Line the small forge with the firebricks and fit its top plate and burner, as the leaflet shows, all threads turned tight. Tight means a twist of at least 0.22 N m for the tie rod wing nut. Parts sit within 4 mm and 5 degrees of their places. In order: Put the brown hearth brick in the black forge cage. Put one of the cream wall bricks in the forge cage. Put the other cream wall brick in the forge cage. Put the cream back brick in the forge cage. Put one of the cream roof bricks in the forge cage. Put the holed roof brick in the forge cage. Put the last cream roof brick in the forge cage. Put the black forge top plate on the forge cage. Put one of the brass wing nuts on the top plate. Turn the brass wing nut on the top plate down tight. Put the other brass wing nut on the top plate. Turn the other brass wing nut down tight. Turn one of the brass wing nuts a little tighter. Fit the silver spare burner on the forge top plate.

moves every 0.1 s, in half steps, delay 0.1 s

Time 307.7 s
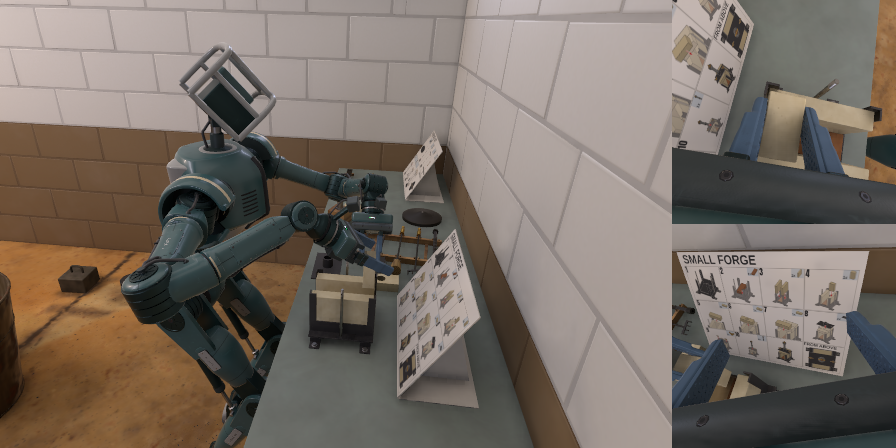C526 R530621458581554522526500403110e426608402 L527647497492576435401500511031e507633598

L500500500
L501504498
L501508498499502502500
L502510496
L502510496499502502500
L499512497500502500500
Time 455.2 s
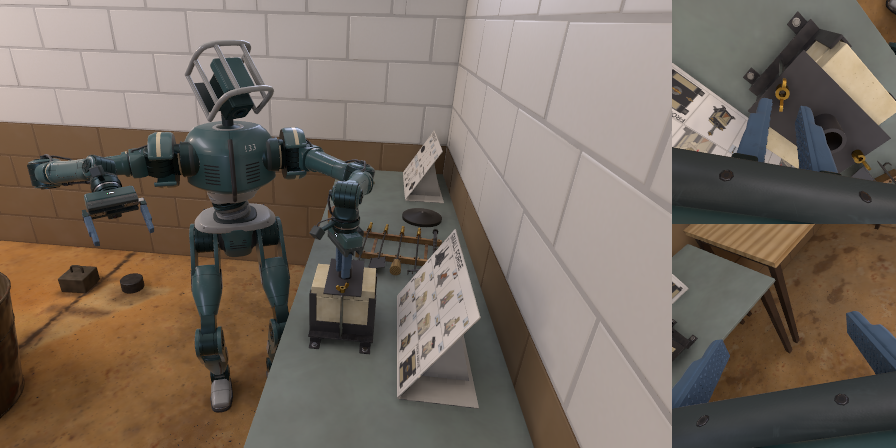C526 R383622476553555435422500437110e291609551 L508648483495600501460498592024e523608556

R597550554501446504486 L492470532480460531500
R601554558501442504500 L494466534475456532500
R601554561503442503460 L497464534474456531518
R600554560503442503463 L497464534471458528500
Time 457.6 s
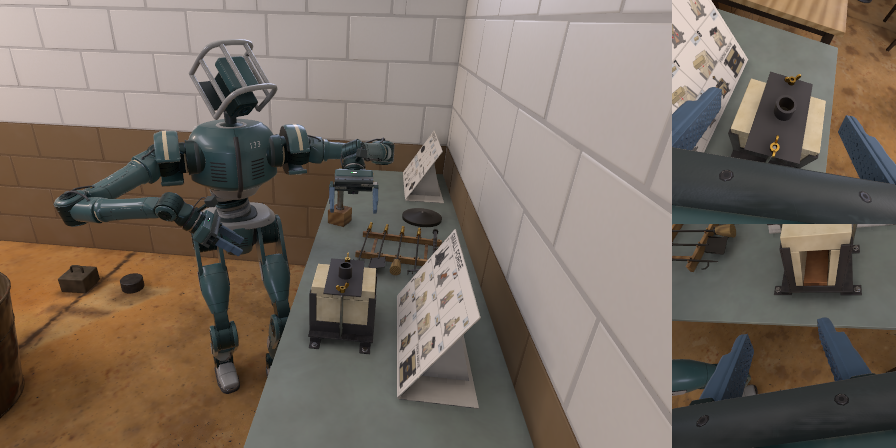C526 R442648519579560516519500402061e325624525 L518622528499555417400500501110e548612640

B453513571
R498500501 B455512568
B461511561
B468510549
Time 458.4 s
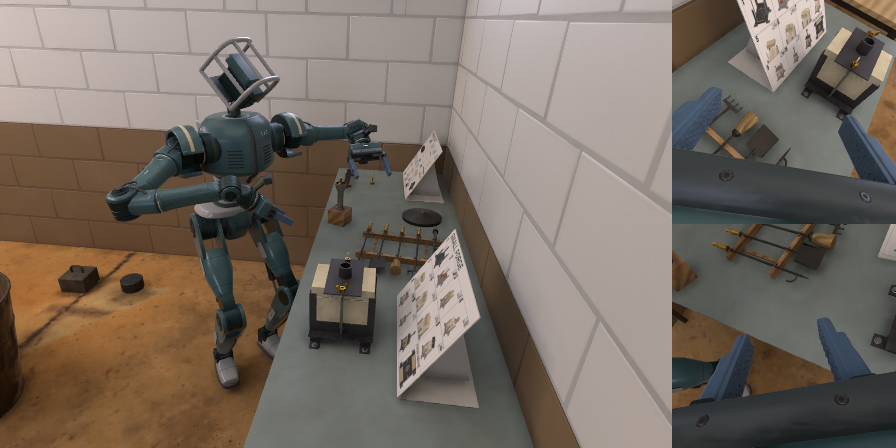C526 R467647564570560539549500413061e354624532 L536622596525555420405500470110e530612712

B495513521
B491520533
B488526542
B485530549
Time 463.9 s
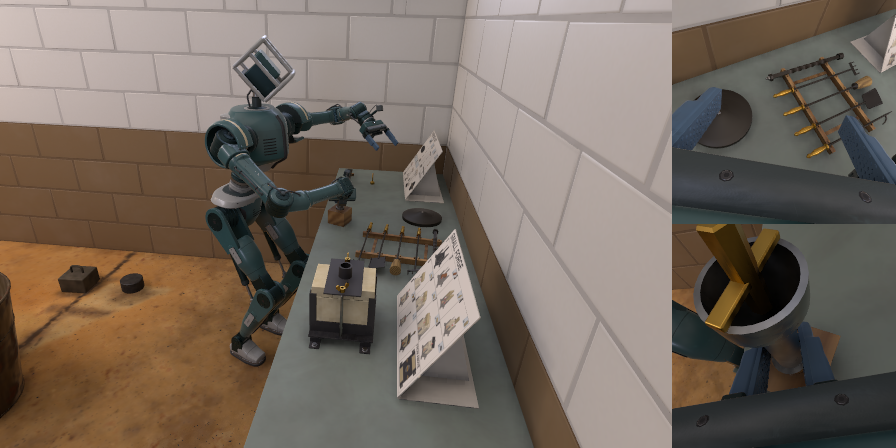C526 R510681684492560579600500509026e456646591 L559622690555555437425500434110e507612794

R500454500
R500436500
R502428500
R502428502
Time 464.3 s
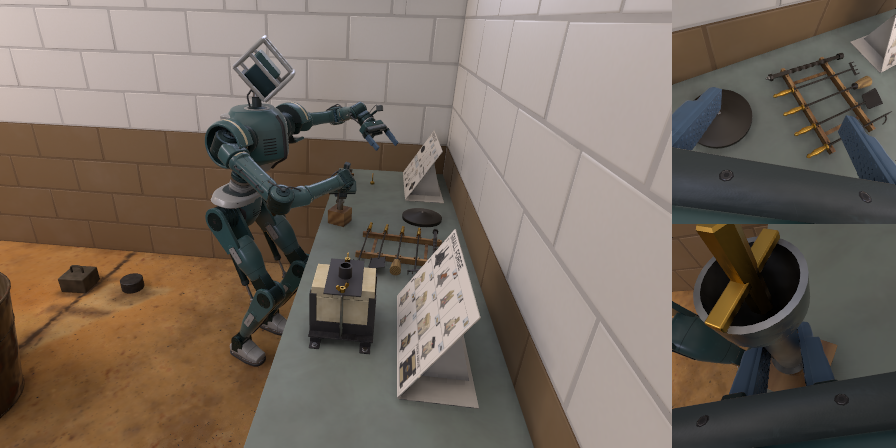C526 R510671684493561579600500509026e458642589 L559622690555555437425500434110e507612794

R500440500
R500454500e508474493
R500472500
hold
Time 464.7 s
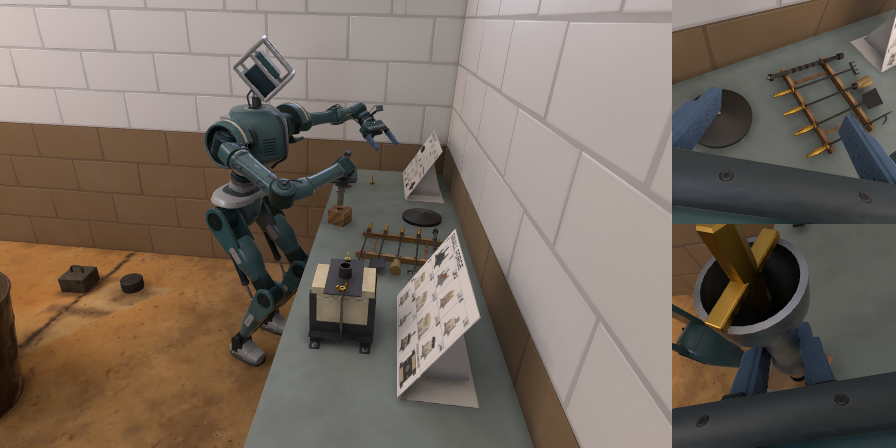C526 R510660684492561579600500509026e460636588 L559622690555555437425500434110e507612794

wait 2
R500498500 E499500
E485496
E459488
E425479
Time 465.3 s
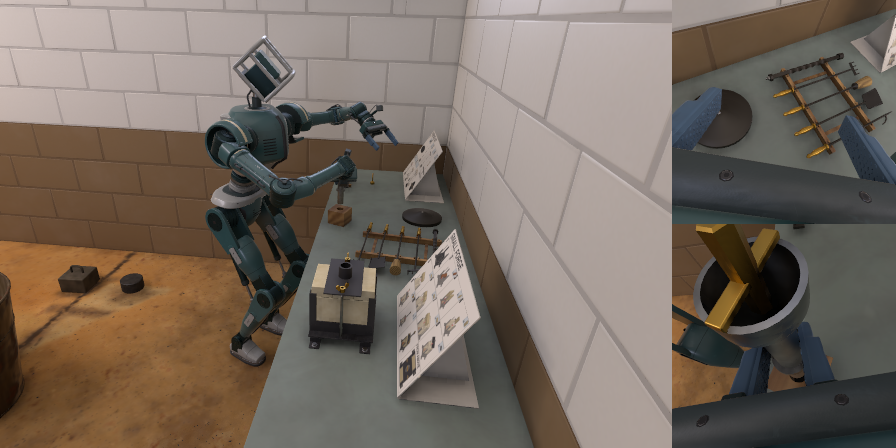C526 R510660684492561579600500510026e460635588 L559622690555555437425500434110e507612794

E393470
E368463
E352458
E347457
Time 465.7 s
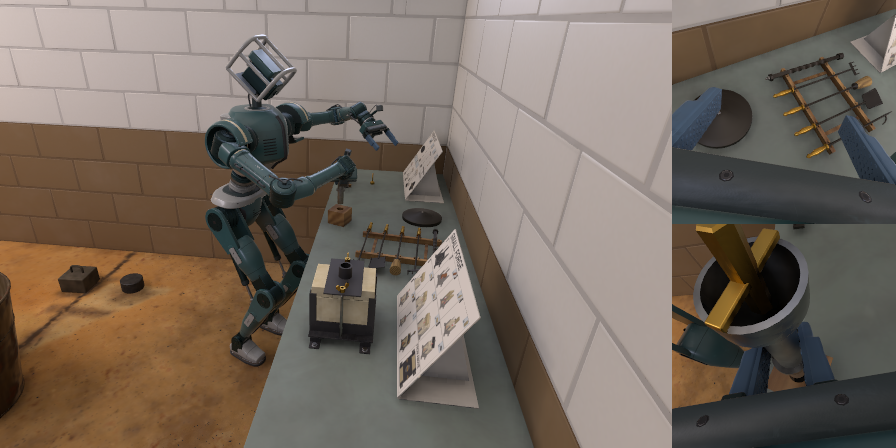C526 R510660684492561579600500510026e460635588 L559622690555555437425500434110e507612794

E354459
E372464
E400472
E436482
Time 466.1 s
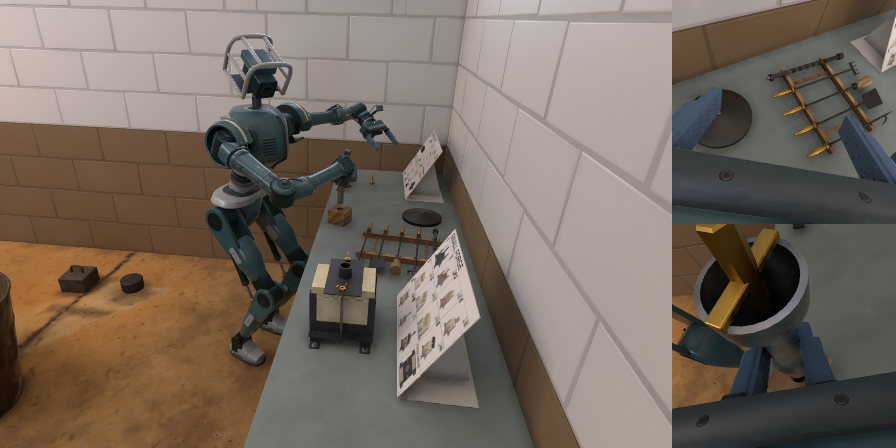C526 R510660684492561579600500510026e460635588 L559622690555555437425500434110e507612794

hold
hold
hold
hold
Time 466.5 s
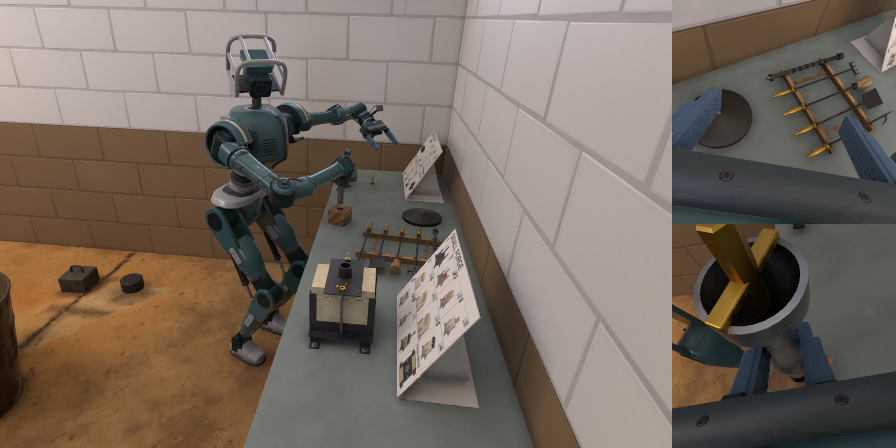C526 R510660684492561579600500510026e460635588 L559622690555555437425500434110e507612794

hold
hold
R502490468502516501500
R506482433502532501500
R508476402500544500500
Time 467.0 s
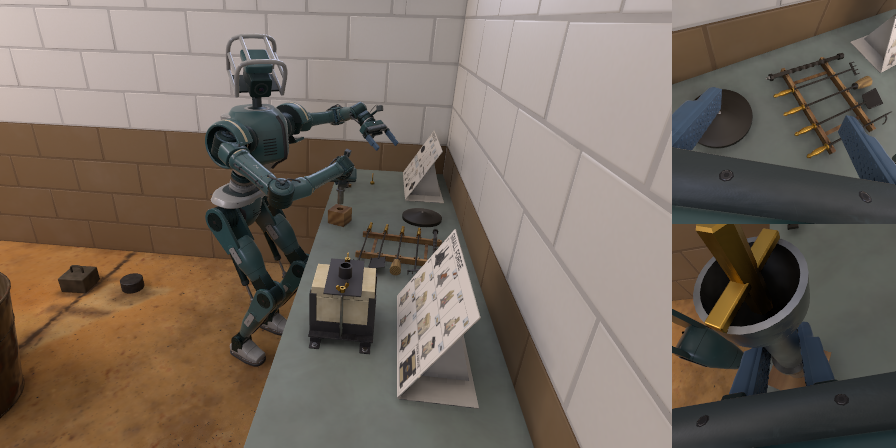C526 R511659680498560580600500502026e459635586 L559622690555555437425500434110e507612794

R507474386500550500500
R509470378500554500500
R508468376500556500500
R507466377500556500500
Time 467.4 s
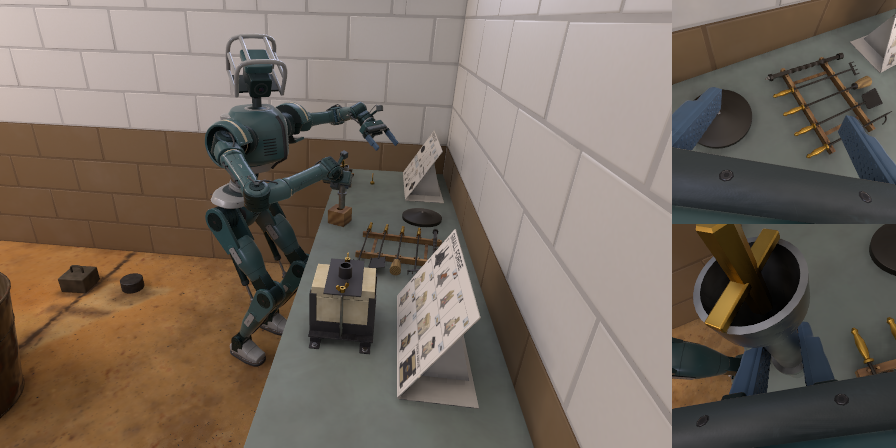C526 R513654656527561575594501465026e441631569 L559622690555555437425500434110e507612794

R508464376501554498500
R508462376501554498500
R508460376500556500500
R505460377500556500500
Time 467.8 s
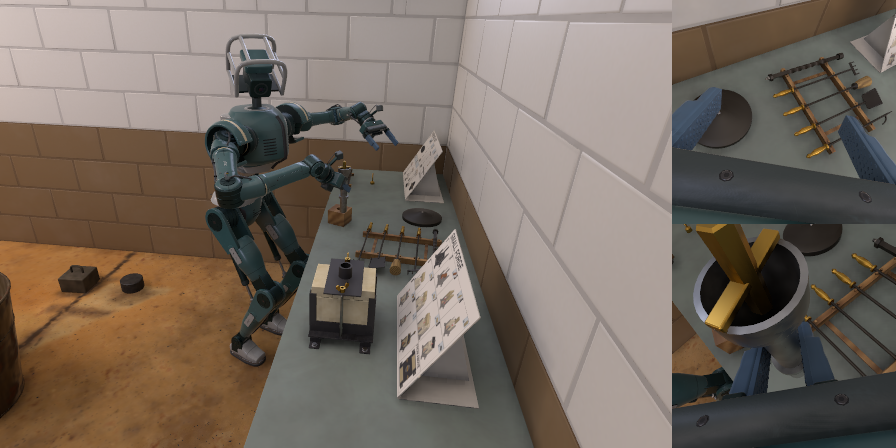C526 R515646630555560557572500431026e422624560 L559622690555555437425500434110e507612794

R504460374500556500500
R502460373500556500500e445464491
R503460372500556500500
R500460373500556500500
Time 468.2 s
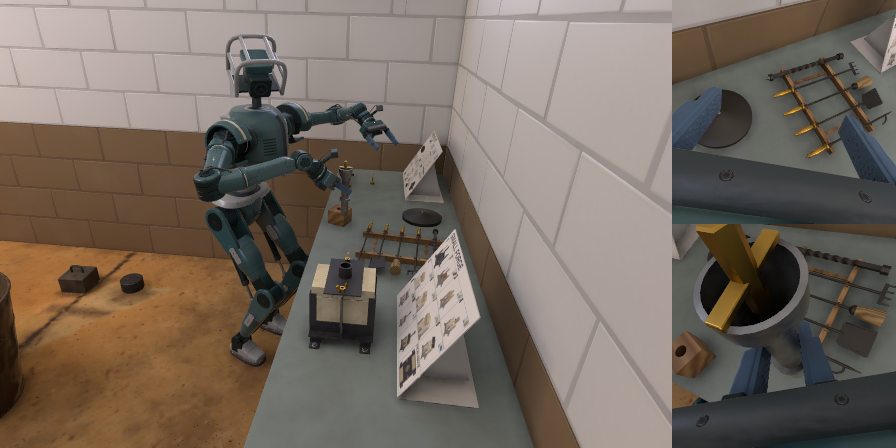C526 R516639603573561530538501407026e408617556 L559622690555555437425500434110e507612794

R500460373500556500500
R498460372500556500500
R498460372500556500500
R496462373500556500500
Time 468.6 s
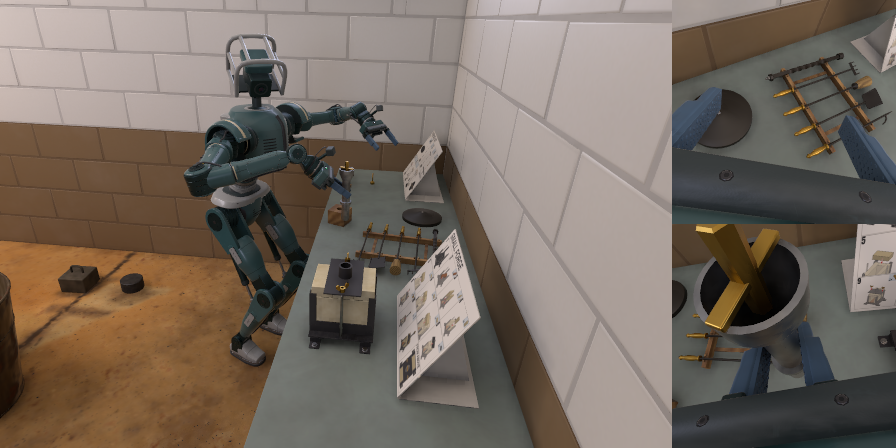C526 R517631576579561499498501400026e402613556 L559622690555555437425500434110e507612794

R496462373500556500500
R494464372500556500500e520488499
R493470374498556499500e526488500
R491482373498556499500e532488500
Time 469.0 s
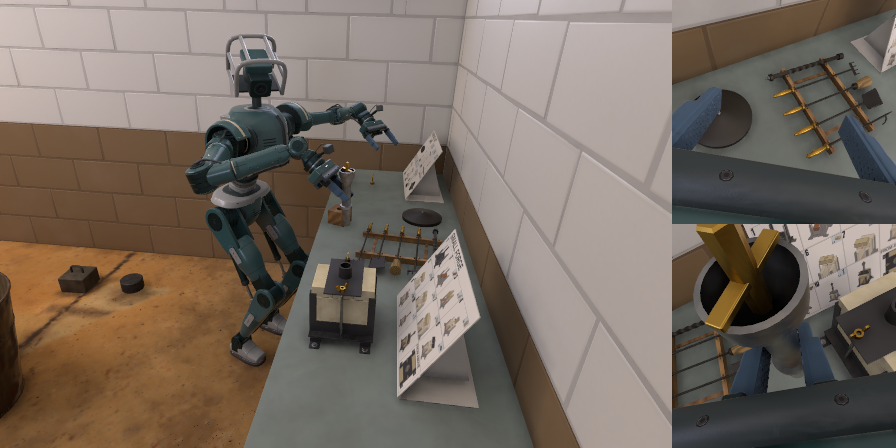C526 R516623548572561467458501409026e404611556 L559622690555555437425500434110e507612794

R493494374500556500500
R491506373500556500500
R490516377499554502500
R490520388497550501500
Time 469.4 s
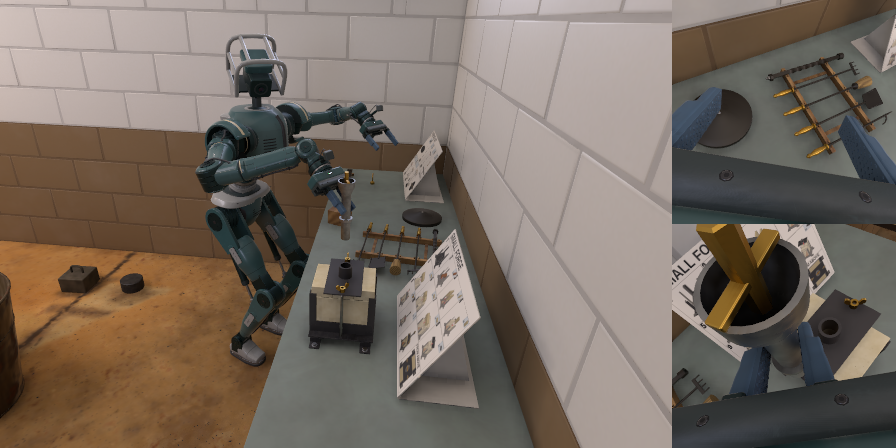C526 R515623521553561441425501434026e412610556 L559622690555555437425500434110e507612794

R491518406497544501500
R493514432499532502500
R496508457500522500500
R499504480
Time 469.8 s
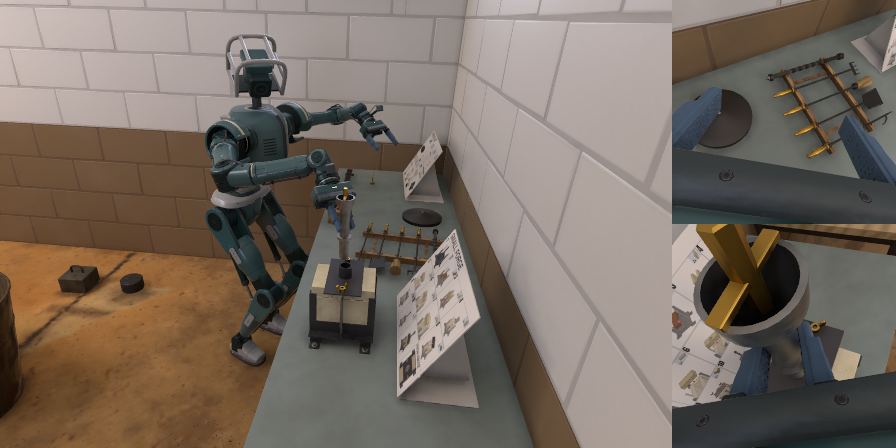C526 R513627502533562429409500458026e422610558 L559622690555555437425500434110e507612794

hold
hold
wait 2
R499498502
R503504503
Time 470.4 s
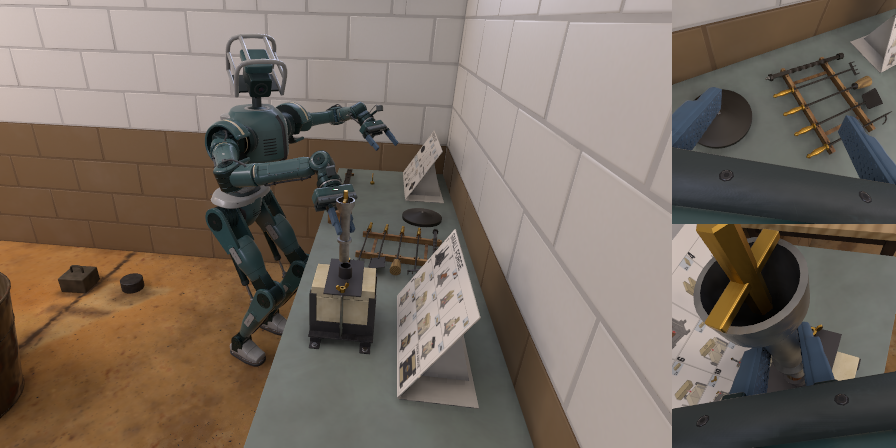C526 R514627501532561428408500460026e424610558 L559622690555555437425500434110e507612794

R507514503499498502500
R509516504498496504500
R506508502
hold
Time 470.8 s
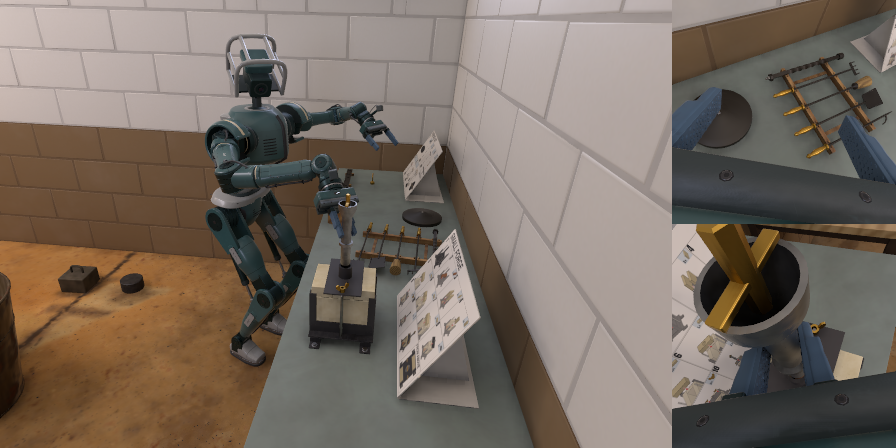C526 R515630501532562428409499459026e425611559 L559622690555555437425500434110e507612794

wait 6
R497498501
R498502499501498498500
R500508500
R500510500
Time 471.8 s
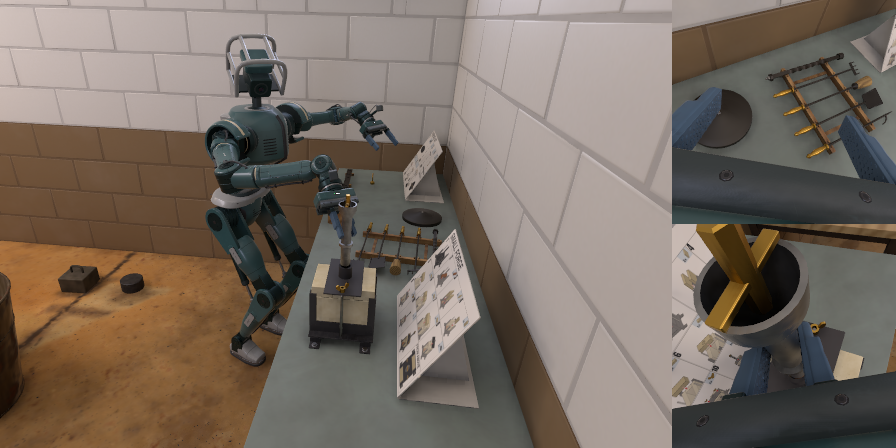C526 R515631501533562428409499458026e424611558 L559622690555555437425500434110e507612794

R499508502498500499500
R499506502
R499508502
R500510500
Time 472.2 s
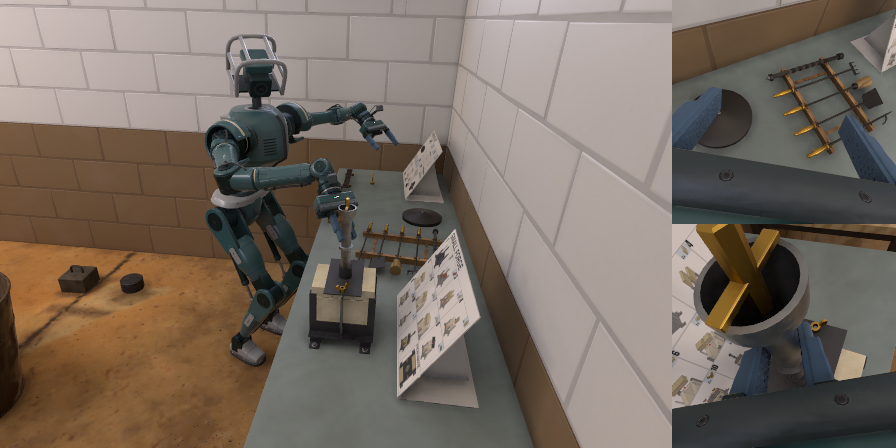C526 R515633501533561428409500458026e424613558 L559622690555555437425500434110e507612794

R500508500
R499508502
R499508502
R500508500
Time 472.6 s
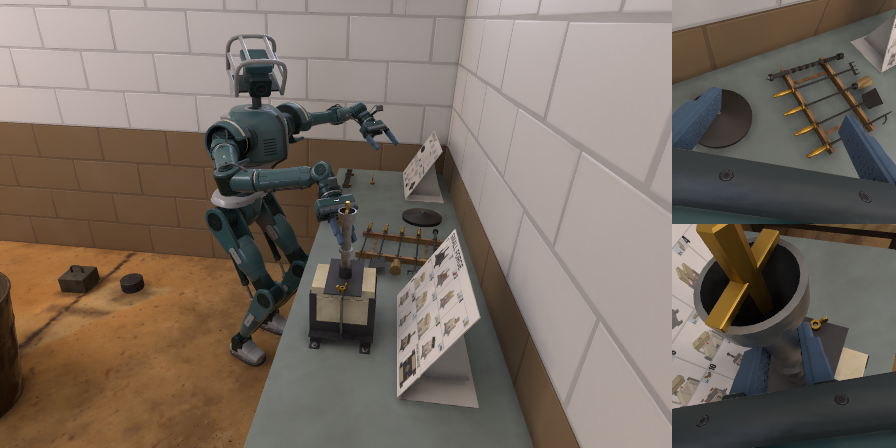C526 R515635501533561428409500458026e424613558 L559622690555555437425500434110e507612794

R500508500
R499508502
R499508502
R499508502
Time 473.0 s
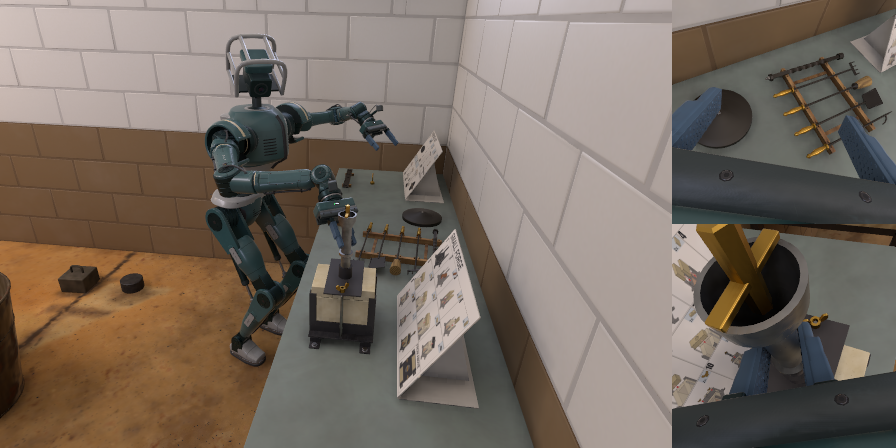C526 R515638501533561428409500458026e423614558 L559622690555555437425500434110e507612794

R500508500
R500508500
R500508500
R499508502
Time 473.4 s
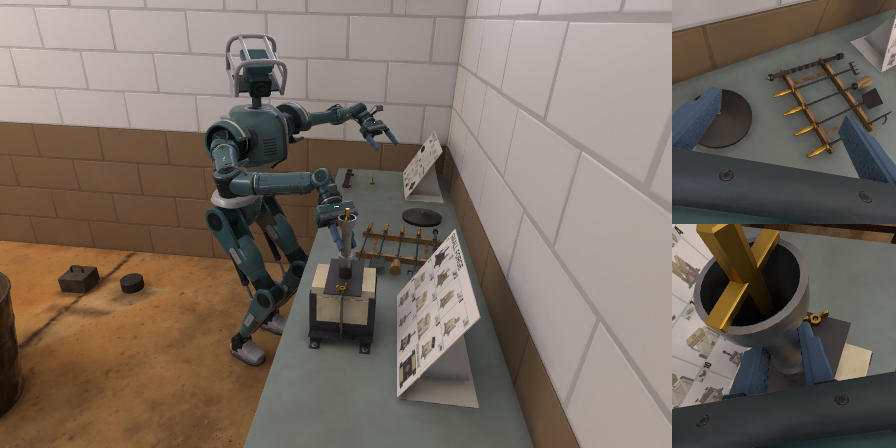C526 R515640501533561428409500458026e423615558 L559622690555555437425500434110e507612794

R497508501
R499508502
R500508500
R500508500
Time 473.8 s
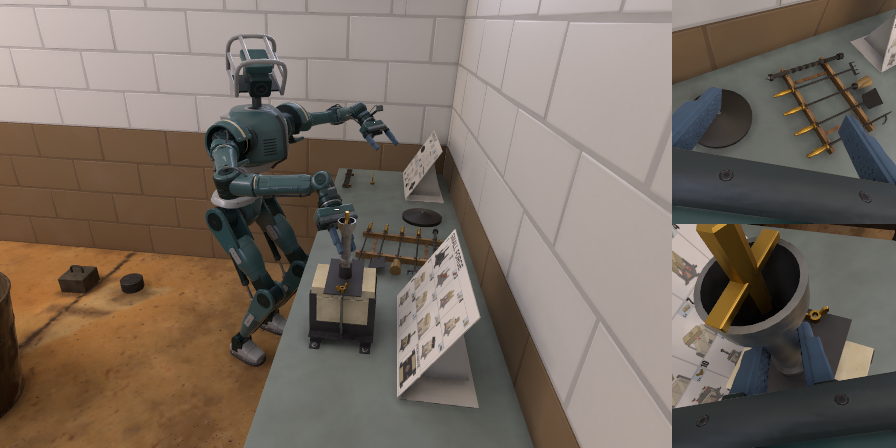C526 R515642501533561428409500458026e423616558 L559622690555555437425500434110e507612794

R500508500
R499508502
R499508502
R500508500
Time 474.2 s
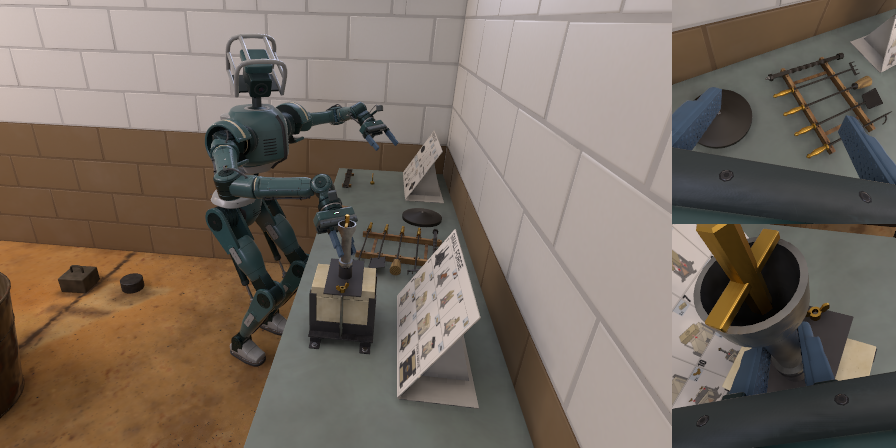C526 R515645501533561428409500458026e423617559 L559622690555555437425500434110e507612794

R500508500
R497508501
R497506501
hold
